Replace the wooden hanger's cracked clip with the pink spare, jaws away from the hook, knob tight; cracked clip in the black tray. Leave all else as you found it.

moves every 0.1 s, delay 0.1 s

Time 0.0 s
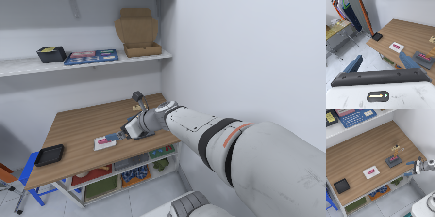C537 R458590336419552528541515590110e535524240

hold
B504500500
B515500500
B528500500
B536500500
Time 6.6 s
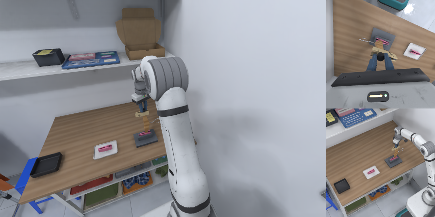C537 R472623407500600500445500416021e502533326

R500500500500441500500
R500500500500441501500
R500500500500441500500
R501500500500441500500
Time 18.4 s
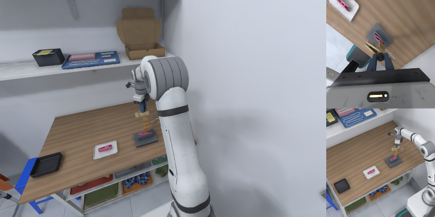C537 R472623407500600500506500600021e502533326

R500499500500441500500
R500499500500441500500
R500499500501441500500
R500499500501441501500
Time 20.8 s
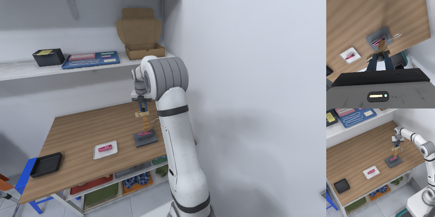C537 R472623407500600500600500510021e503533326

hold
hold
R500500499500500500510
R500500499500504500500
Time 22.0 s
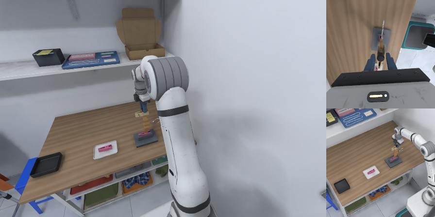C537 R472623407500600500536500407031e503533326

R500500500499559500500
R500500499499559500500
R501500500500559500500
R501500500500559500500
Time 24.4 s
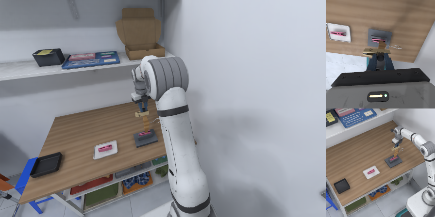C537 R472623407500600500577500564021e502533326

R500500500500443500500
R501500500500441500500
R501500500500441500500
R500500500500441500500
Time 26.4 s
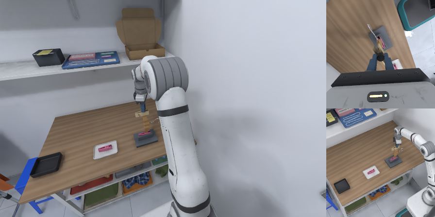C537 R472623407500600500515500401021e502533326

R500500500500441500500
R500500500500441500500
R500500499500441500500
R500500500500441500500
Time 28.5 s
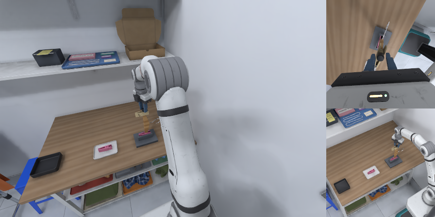C537 R472623407500600500546500411031e503533326

R500500500500559500500
R500500500500559500500
R500500500500559500500
R500499500500559500500
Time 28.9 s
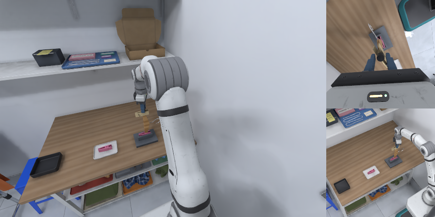C537 R472623407500600500475500403031e503533326

R501499500499559500500
R500500500499559501500
R500500500500560500500
R500500499500559500500
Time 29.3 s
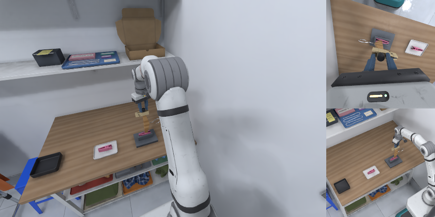C537 R472623407500600500411500455031e503533326

R500500499500559500500
R501500500500559500500
R500499500500559500500
R500499500500559500500
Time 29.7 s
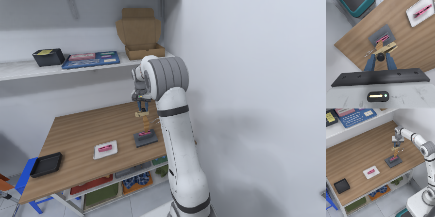C537 R472623407500600500407500535031e503533326

R500500500500559500500
R500500500500559500500
R500500500500559501500
R500500500500559501500
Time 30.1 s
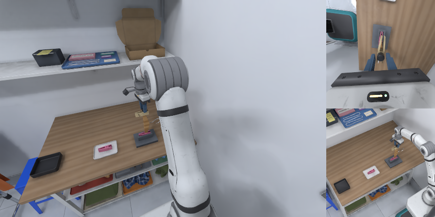C537 R472623407500600500464500593031e503533326

R500500500500559500500
R500500500499559500500
R500500499500559500500
R501500500500560500500
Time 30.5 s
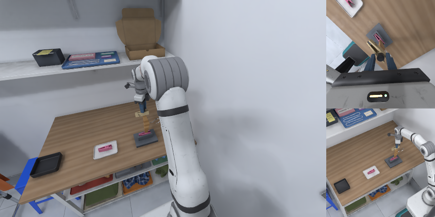C537 R472623407500600500545500589031e503533326

R500499500500556500469
R500500500500536500500
R500500500500510500500
R500499499500479500500
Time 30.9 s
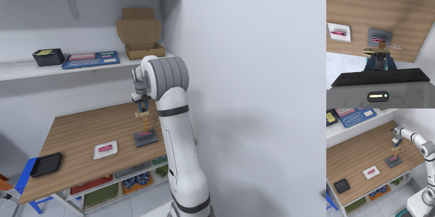C537 R472623407500600500583500556022e503533326

R500499500500455500500
R500499500500443500500
R500499500500441500500
R500499500500441500500
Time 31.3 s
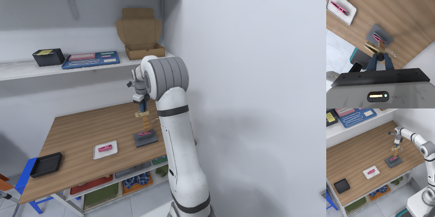C537 R472623407500600500527500596021e503533326

R500499500500441500500
R500499499500441500500
R500499499500441500500
R500499500500441500500
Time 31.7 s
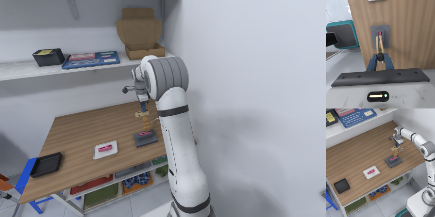C537 R472623407500600500446500584021e503533326

R500499500500441500500
R500499500500441500500
R501499499500441500500
R500499500500441500500
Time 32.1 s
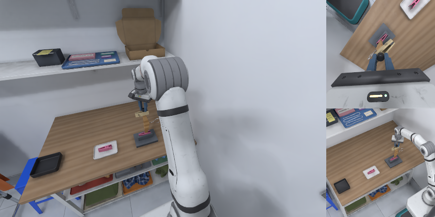C537 R472623407500600500401500517021e503533326

R500500500500441500500
R500500500500440500500
R500500499500440500500
R501499500500441500500
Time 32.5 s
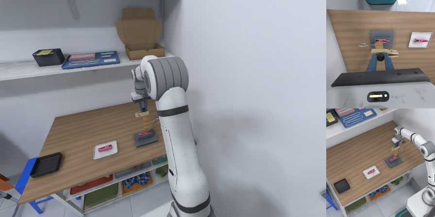C537 R472623407500600500429500430021e502533326

R500500500500441500500
R500500500500441500500
R500500500500441500500
R500500500500441500500
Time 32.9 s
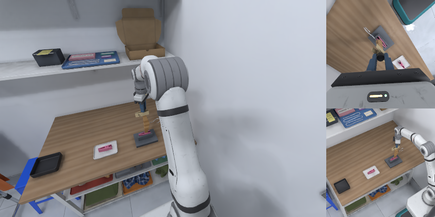C537 R472623407500600500494500400021e502533326

R500500500500441501500
R500499500501441501500
R501499500501441500500
R501499499501441500500
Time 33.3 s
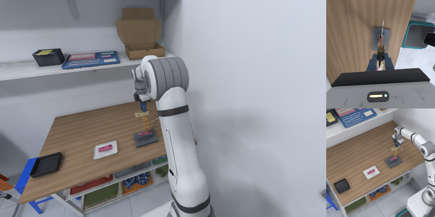C537 R472623407500600500570500429021e503533326

R500500500500441500500
R500500500500441500500
R500500500500445500500
R500500500500464500500
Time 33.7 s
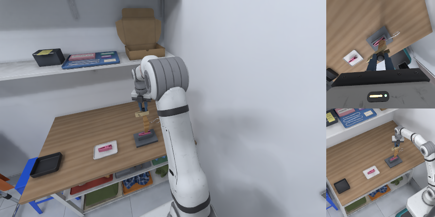C537 R472623407500600500600500510021e503533326

R500500500500485500500
hold
hold
R500498500
R500497500
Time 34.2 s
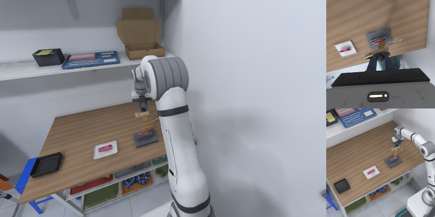C537 R472623407500600500599500516021e503533326

R500494500
R500493499
R500494500
R500496500
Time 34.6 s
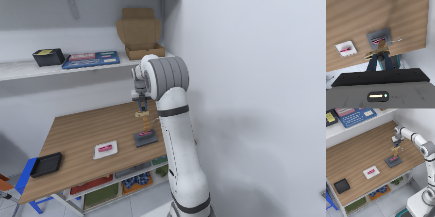C537 R472621407500600500599500516021e503533325

hold
hold
hold
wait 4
R500497497
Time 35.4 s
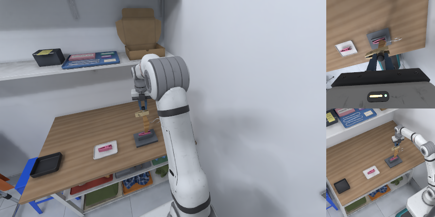C537 R472620407500600500599500515021e503533325

R499495492
R496497479501499500500
R492502466502497501500
R488512456502496501500
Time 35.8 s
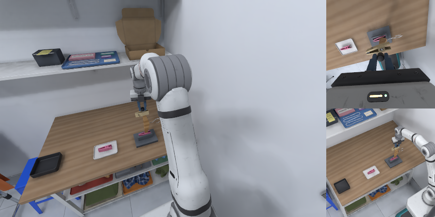C538 R470620399500600501599500517021e504529319

R484521453501496501500
R481532457500496500500
R479539463500495500500
R478546471499495500500
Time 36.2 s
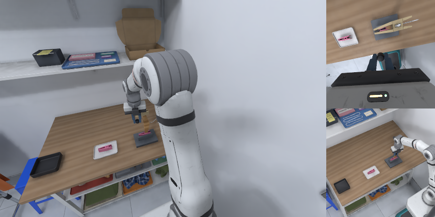C537 R463632382499600502597500523021e502526311

R476550478499496500500
R476552486499497500500
R476553491499497500500
R477554496499497500500
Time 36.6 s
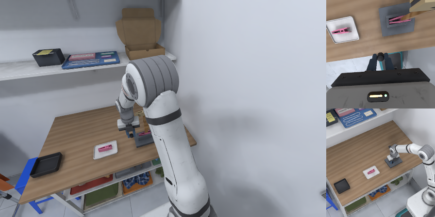C537 R453653375500600501596500528021e492532319

R477555499
R478554502500499500500
R481553503500499500500
R487548503
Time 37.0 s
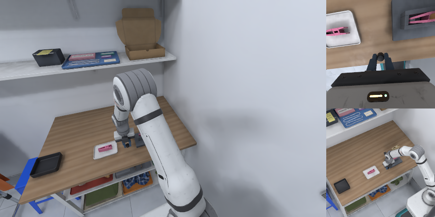C537 R443678376501600500595499531021e479545330

R494541502
R498528501
R500519500
R500511500
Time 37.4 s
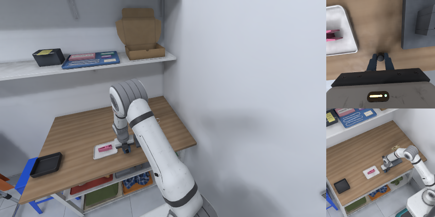C537 R442688376500600500595500531021e474554336

R500506500
hold
hold
R500502500500500500513
hold
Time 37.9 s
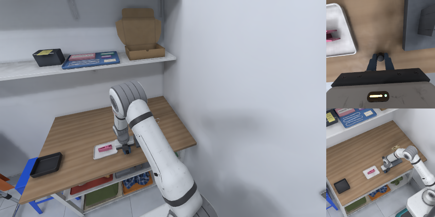C537 R442689376500600500595500531021e474554336

hold
hold
hold
hold
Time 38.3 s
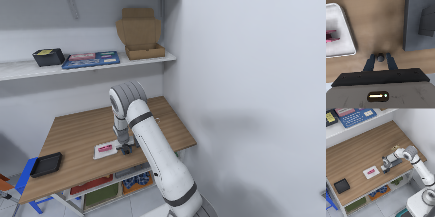C537 R442690376500600500595500531034e474555336

hold
R500494500
R501486500
R504474502504499499500
R508464505508499497540
R514457510515499496540
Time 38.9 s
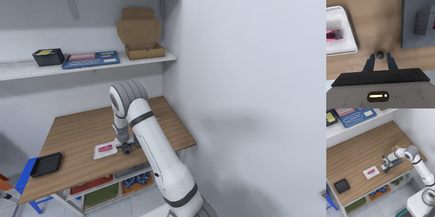C537 R444680377502600505595497532034e477548331

R519454515520499495540
R522453517523498497540
R522452517523498500540
R522452517522498504540
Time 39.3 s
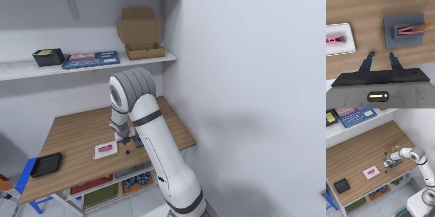C537 R451664383505595531594485531060e486535319

R521452517521499507540
R521452516518499509537
R520452515516499511500
R521452515515498511500
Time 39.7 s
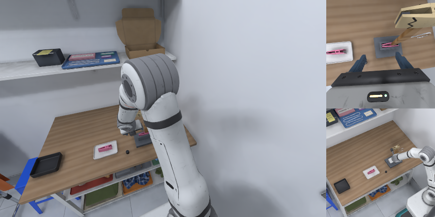C537 R460644389495583556595486528096e500525307

R521452514513498511500
R520453513510499511500
R519457512508499510500
R515467510506499506500
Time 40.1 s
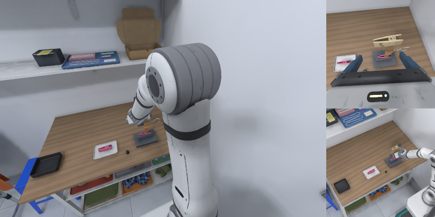C537 R468625395481570569596497529110e511520295

R510479507504500503500
R504490504502500502500
R501497501501500501500
R500499500
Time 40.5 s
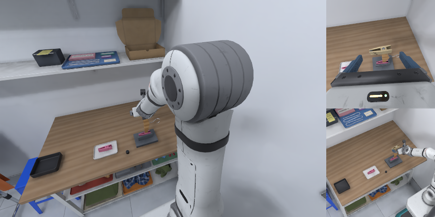C537 R471618397477566572595500530110e514519292

hold
hold
hold
hold
R499504503
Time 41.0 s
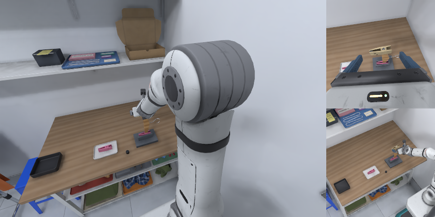C537 R471617397478566572596500529110e514519292

R497509508500500500492
R495517515
R494521519
R494521519
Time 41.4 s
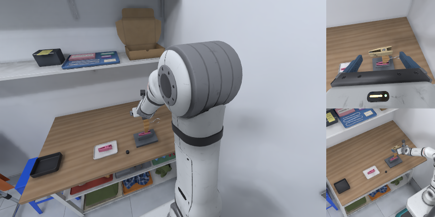C537 R470622401478566572596500530103e511521300

R494517517
R496512512
R498507507500499500460
R499502503500499500460
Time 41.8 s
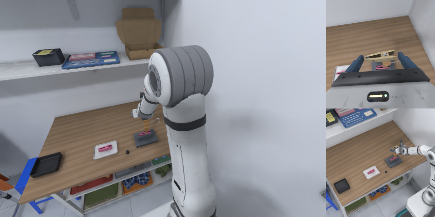C538 R468629407477566572595500530098e507524307

R500500500500500500460
R500500499500500500460
R500500500500500500490
R500500500500500500490
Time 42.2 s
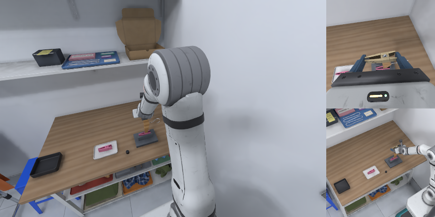C537 R468629408477566572595500530085e507524308

R500500500500500500490
hold
hold
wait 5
R500496500
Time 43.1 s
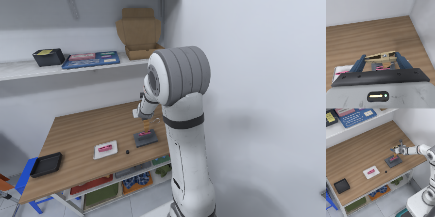C537 R468629408477566572595500530085e507524308

R500491500
R500482500
R500476500
R499474500
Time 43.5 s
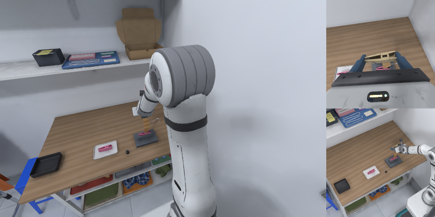C537 R468623408477566572595500530085e509522304

R497477499
R489484495500499500500
R479492491500498499500
R466500485500497499500
